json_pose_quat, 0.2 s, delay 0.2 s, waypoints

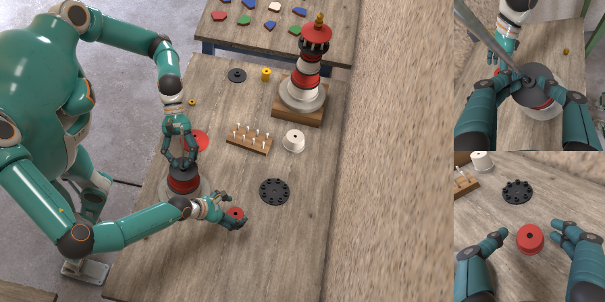R 639 -89 71, 60 49 -64, 64 -77 0, 69, tips 0 -44 145, 12 43 147, -12 42 147. L 458 -30 179, 33 -68 -66, -94 -16 -30, 22, tips 0 21 145, 12 -16 146, -12 -21 147. Base. Camera 730 -881 1504, -9 57 -82, 97 22 4
{"right": {"position": [0.639, -0.089, 0.071], "rotation": [0.143, -0.851, -0.306, -0.402], "gripper": 0.069, "thumb": [0.000, -0.044, 0.145], "index": [0.012, 0.043, 0.147], "middle": [-0.012, 0.042, 0.147]}, "left": {"position": [0.458, -0.030, 0.179], "rotation": [0.143, 0.655, -0.633, 0.387], "gripper": 0.022, "thumb": [0.000, 0.021, 0.145], "index": [0.012, -0.016, 0.146], "middle": [-0.012, -0.021, 0.147]}, "base": [0.000, 0.000, 0.000]}

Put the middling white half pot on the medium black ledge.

{"right": {"position": [0.639, -0.088, 0.071], "rotation": [0.144, -0.851, -0.308, -0.400], "gripper": 0.070, "middle": [-0.012, 0.043, 0.147]}, "left": {"position": [0.440, 0.006, 0.219], "rotation": [0.143, 0.654, -0.633, 0.388], "gripper": 0.081, "thumb": [0.000, 0.050, 0.145], "index": [0.012, -0.049, 0.147], "middle": [-0.012, -0.049, 0.147]}}
